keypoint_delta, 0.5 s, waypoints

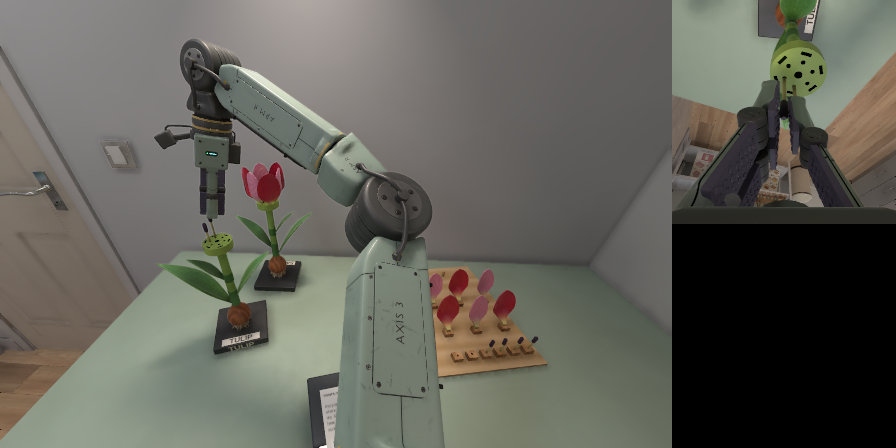R -249 238 449, -21 97 -10, 36 -2 -93, 7. Base. Head 14 31. Camera 590, 0 52 85, 100 0 0

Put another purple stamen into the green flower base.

R500506500501499496498499504 B500500500 E499500
